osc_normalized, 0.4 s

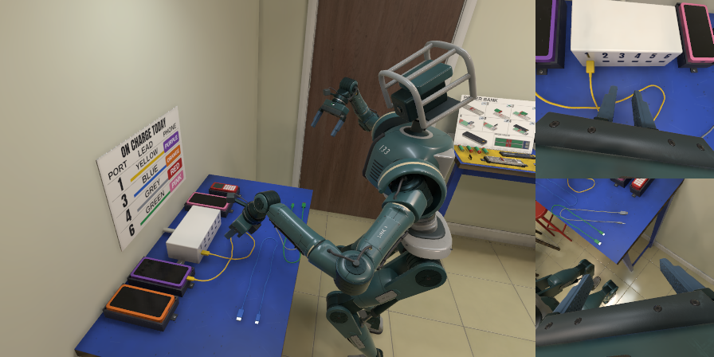R 338 -254 259, 37 44 -82, 77 -64 0, 110. L 568 304 85, 58 -13 -80, -23 -97 -1, 26. Base. Camera 289 1053 782, 18 -83 -52, -97 -24 4

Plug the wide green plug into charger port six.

[0.000, 0.000, 0.000, 0.000, 0.000, 0.000, -1.00, -0.304, -0.448, 0.015, 0.017, 0.008, -0.464, 0.53, 0.000, 0.000, 0.000]
